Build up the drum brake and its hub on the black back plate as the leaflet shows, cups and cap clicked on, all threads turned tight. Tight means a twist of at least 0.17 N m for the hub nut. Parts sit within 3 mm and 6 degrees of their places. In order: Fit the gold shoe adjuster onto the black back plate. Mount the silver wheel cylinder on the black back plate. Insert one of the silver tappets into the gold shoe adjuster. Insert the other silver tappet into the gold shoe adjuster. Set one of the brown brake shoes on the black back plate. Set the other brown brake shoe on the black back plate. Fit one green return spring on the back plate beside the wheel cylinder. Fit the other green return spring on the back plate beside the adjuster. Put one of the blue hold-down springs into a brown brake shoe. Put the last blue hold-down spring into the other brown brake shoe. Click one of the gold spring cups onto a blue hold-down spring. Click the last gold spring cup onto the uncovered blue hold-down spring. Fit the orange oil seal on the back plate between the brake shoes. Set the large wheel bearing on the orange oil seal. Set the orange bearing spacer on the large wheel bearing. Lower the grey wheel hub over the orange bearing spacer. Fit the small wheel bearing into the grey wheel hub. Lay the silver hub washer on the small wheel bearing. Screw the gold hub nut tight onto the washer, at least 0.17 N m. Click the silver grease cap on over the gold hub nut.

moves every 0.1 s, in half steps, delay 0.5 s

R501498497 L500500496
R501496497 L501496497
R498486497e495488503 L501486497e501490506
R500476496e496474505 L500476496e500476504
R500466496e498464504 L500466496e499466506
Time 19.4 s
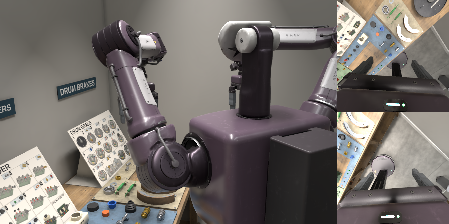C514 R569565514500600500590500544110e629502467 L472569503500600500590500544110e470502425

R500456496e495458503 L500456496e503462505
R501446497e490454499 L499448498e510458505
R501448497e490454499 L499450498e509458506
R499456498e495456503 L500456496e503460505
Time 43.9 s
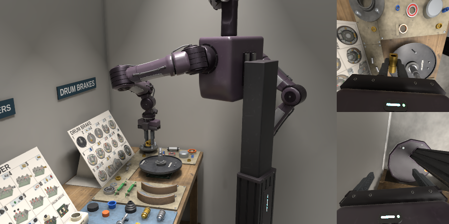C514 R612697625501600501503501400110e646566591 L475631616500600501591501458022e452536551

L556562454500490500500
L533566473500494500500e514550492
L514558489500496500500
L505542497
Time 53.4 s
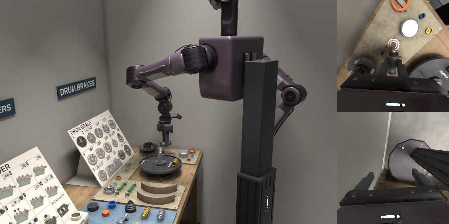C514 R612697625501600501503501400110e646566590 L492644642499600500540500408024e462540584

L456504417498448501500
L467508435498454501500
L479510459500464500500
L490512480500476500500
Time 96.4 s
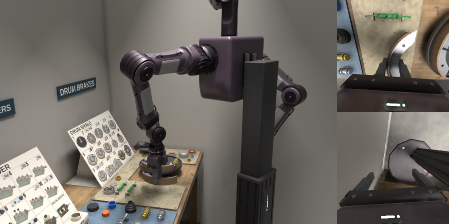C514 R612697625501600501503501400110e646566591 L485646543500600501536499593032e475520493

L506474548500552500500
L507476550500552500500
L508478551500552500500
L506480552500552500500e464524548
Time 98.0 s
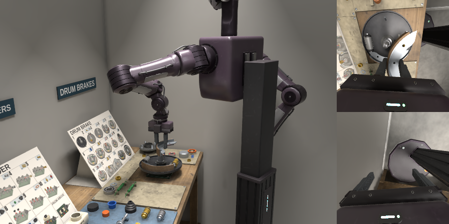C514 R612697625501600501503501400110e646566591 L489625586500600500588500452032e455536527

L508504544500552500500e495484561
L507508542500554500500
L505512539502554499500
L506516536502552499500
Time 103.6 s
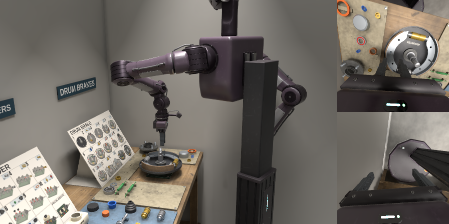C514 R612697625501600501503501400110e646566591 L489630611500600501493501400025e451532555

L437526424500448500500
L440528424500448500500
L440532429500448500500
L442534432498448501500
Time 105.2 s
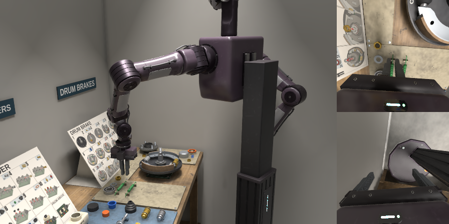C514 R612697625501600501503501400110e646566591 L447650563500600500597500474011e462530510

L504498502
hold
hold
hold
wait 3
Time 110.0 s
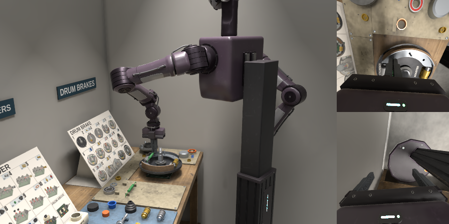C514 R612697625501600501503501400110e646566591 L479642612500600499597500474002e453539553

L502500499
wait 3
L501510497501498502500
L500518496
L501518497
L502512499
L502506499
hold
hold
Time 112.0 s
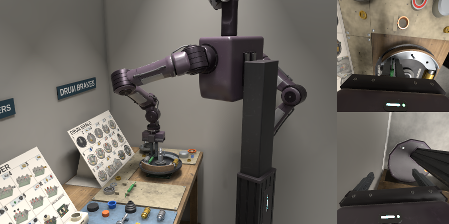C514 R612697625501600501503501400110e646566591 L479647612500600500597500475006e453541553

L500460496500500500504
L493458476
L484464456500500500505
L475478429
L468494409
L465504402
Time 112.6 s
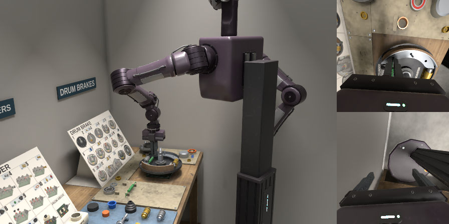C514 R612697625501600501503501400110e646566591 L479643611500600500597500475005e453540552

L465510402e523474404
L466514403
L466518406
L467524408500500500500
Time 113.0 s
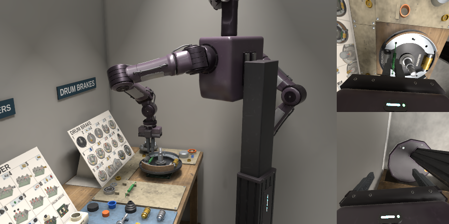C514 R612697625501600501503501400110e646566591 L474637600500600500597500475010e452535540

L471528415
L479530435
L488530461
L495524484
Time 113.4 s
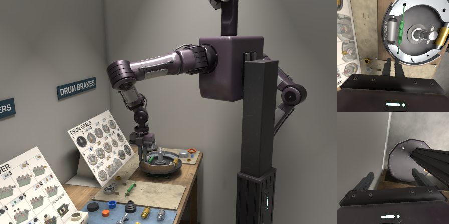C514 R612697625501600501503501400110e646566591 L465641575500600500597500475010e459529514

L501514497
L501506502
hold
hold
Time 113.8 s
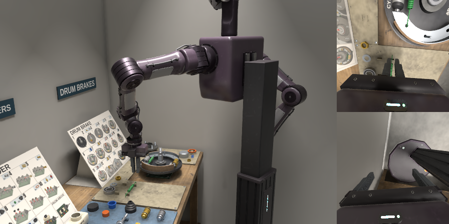C514 R612697625501600501503501400110e646566591 L459647561500600500597500475010e464528506

hold
hold
hold
hold
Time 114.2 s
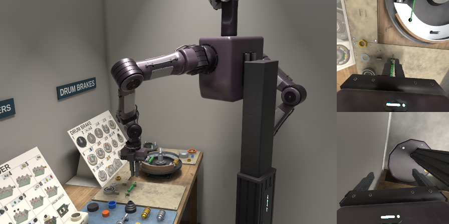C514 R612697625501600501503501400110e646566591 L459650560500600500597500475010e464528506

hold
L503514501
L504530502500502500500
L502534503
L501530502
L503520501
L503510501
L503504501
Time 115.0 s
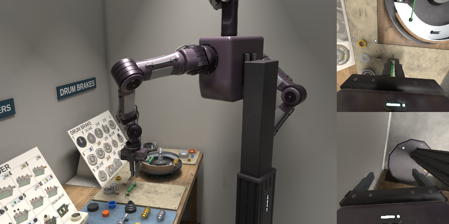C514 R612697625501600501503501400110e646566591 L459651560500600500597500475010e464529507

hold
hold
L503498501500500500490
hold
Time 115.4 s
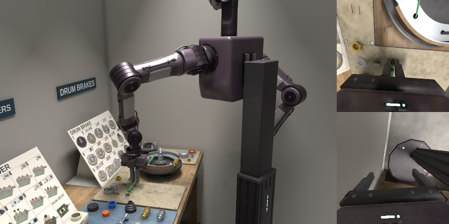C514 R612697625501600501503501400110e646566591 L459658560500600500597500474010e462532511

hold
hold
hold
hold
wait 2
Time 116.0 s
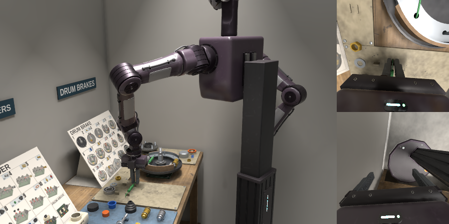C514 R612697625501600501503501400110e646566591 L459659560500600500597500474010e462532511

L502478499
L503456501
L511432510
L521416520
L537418534500500500500
L550428551
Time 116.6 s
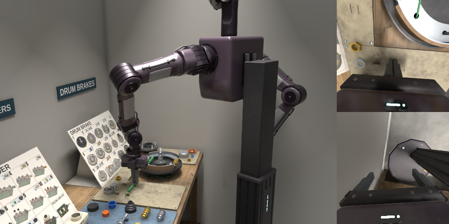C514 R612697625501600501503501400110e646566591 L459659560500600500597500474002e462532511

L559442562e476498534
L565454568
L567464571
L571472569
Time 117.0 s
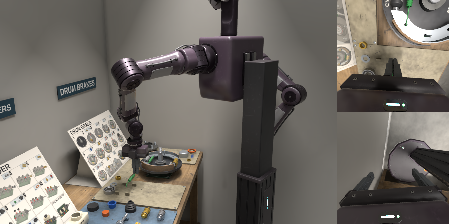C514 R612697625501600501503501400110e646566591 L462643563500600500597500475002e465527504

L573478573
L573486573e467520614
L573498573e477520627
L572510571e488518629
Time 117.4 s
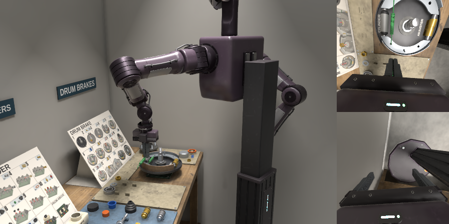C514 R612697625501600501503501400110e646566591 L473631575500600501597500475002e461527511

L563534560e501520617
L547556546
L526558524
L510548505
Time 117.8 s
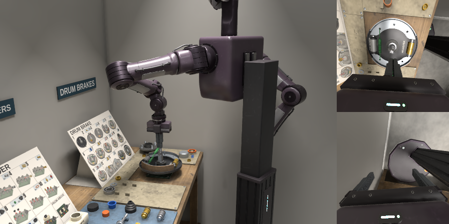C514 R612697625501600501503501400110e646566591 L489627591500600500597500474002e453532533

L503532498
L501516497e504514495
L499506498e503510493
hold
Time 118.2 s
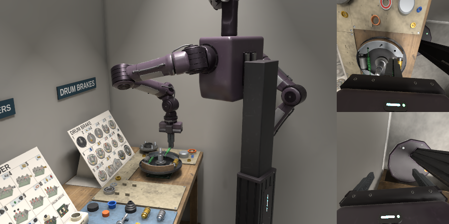C514 R612697625501600501503501400110e646566591 L502634605500600500597500475002e453537558

hold
hold
L502498499
hold
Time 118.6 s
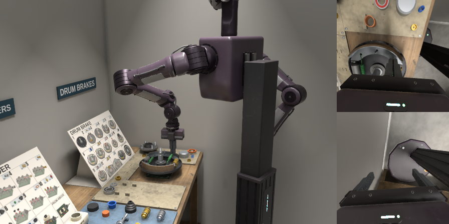C514 R612697625501600501503501400110e646566591 L503642606500600500597500475002e454543559

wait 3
L502510499
L502520499498500501500
L502518499
L502512499
L502506499
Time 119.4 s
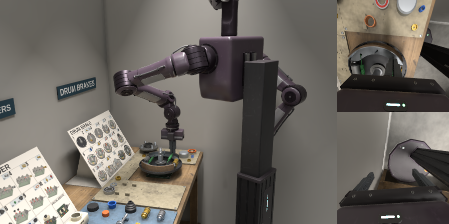C514 R612697625501600501503501400110e646566591 L503642606500600500597500475002e454543559

L502502499
hold
hold
L502498499500500500510
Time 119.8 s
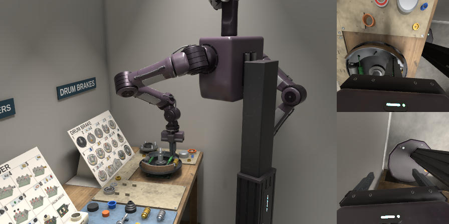C514 R612697625501600501503501400110e646566591 L503646606500600500597500474002e455545559

L502498499500500500506
hold
hold
hold
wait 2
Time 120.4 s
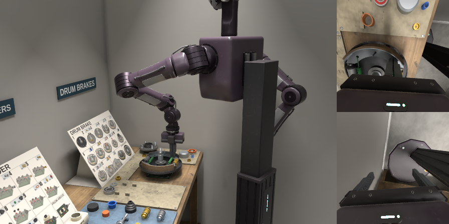C514 R612697625501600501503501400110e646566591 L503647606500600500597500475002e455545559

hold
L502480499
L503462501500504500509
L512458512500518500500
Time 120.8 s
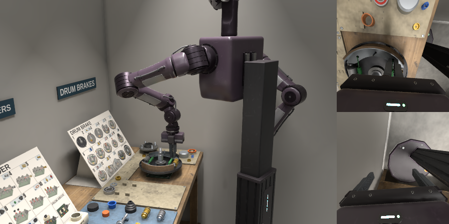C514 R612697625501600501503501400110e646566591 L503646606500600500597500475005e455545559

L524464523500532500516
L538478540500542500500
L547494553500550500517
L554506561500552500500e532502591
L559512565501550502500e540506593
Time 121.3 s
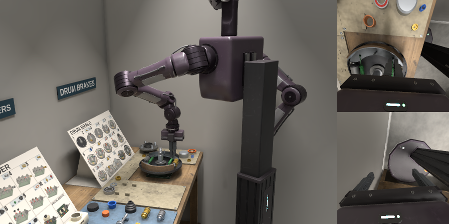C514 R612697625501600501503501400110e646566591 L503642606500600500596500473005e454543559

L560516564500550500500e548510586
L559520562500552500500
L554526558500550500500
L547532551502548499500
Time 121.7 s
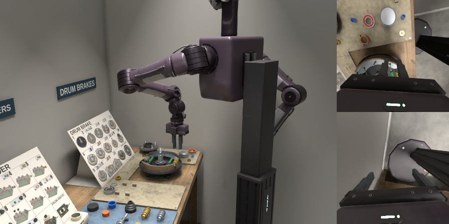C514 R612697625501600501503501400110e646566591 L511638614500600500584500445023e457543571

L532532532502538499500
L518530517503526501500
L506522506501516502500
L502514499
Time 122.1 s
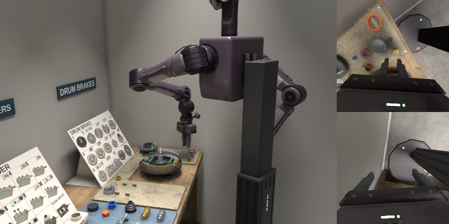C514 R612697625501600501503501400110e646566590 L523641629500600499556500417023e468544591

L501506497
L499502498502500499500
hold
hold
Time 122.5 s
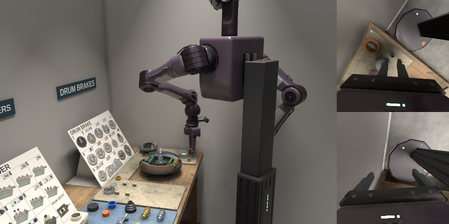C514 R612697625501600501503501400110e646566590 L531649637500600500529500404023e477547600

hold
hold
hold
L498498497
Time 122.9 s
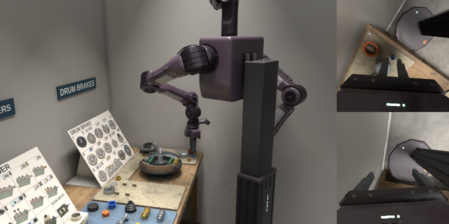C514 R612697625501600501503501400110e646566590 L531651638500600500526500403023e478548600

hold
hold
hold
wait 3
L501516497
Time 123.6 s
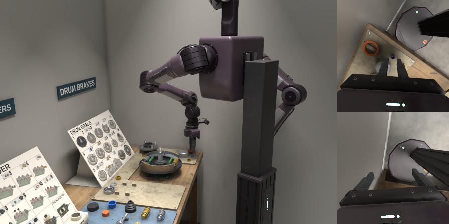C514 R612697625501600501503501400110e646566591 L531651638500600500526500403023e477548600

L501532497
L501534497
L501530497499500498500
L500522496
L501512497
L499504498
hold
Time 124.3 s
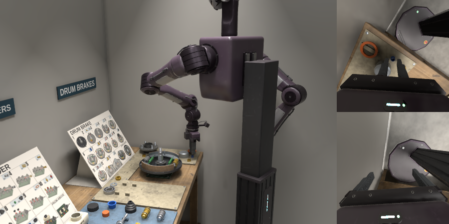C514 R612697625501600501503501400110e646566591 L531655638500600500526500403023e478550600

hold
L501498497501500502477
hold
hold
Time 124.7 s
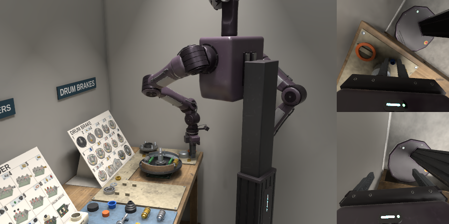C514 R612697625501600501503501400110e646566591 L531660638500600500526499403023e480552599

hold
hold
hold
hold
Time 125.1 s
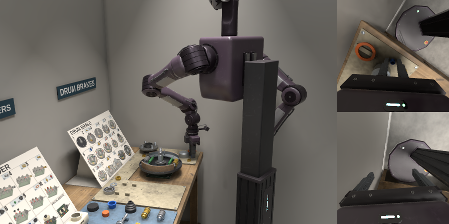C514 R612697625501600501503501400110e646566591 L531660637500600500526500403023e480553599

hold
L499478498500498500500
L496454493500494500500e483474499
L483434475500482500500e462464484
L467426454500472500500
L454432437499466498500
L445442426499464498500
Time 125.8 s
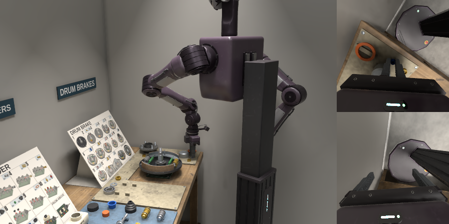C514 R612697625501600501503501400110e646566591 L531660637500600500526500403013e480553599

L439452420500466500500
L438458418498466501500
L437464417498466501500e450466399
L437470417500468500500e462464392
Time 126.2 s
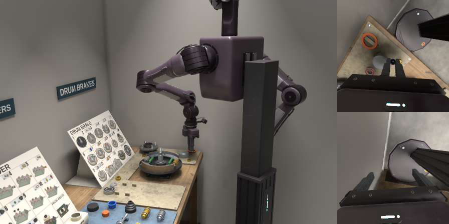C514 R612697625500600501503501400110e646566591 L527646633500600500538500408013e472546595

L439474416500468500500
L436476415500468500500
L435482413498466501500
L436490415498464501500
